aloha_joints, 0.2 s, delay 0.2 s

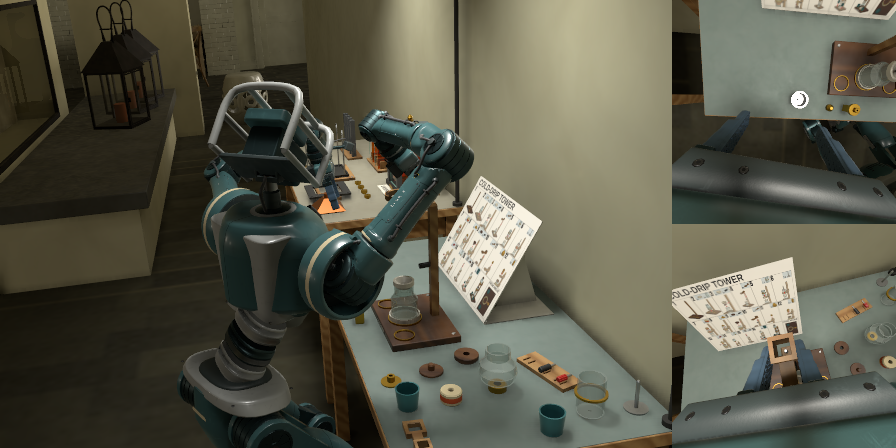R joints 138 18 -98 102 99 -100 105, 433 -70 371, 55 -28 -79, -46 -89 0, 31. L joints 106 69 -76 116 105 -99 13, 400 277 269, 20 -15 -97, -61 -79 0, 92. Torso joints 251. Base. Camera -712 -1252 897, 55 76 -35, 79 -61 -7
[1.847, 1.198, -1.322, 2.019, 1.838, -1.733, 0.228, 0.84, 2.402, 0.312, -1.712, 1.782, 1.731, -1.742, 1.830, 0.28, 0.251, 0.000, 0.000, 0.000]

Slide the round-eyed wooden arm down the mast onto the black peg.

[1.847, 1.198, -1.322, 2.019, 1.838, -1.733, 0.228, 0.84, 2.392, 0.310, -1.718, 1.795, 1.724, -1.737, 1.851, 0.01, 0.251, 0.000, 0.000, 0.000]
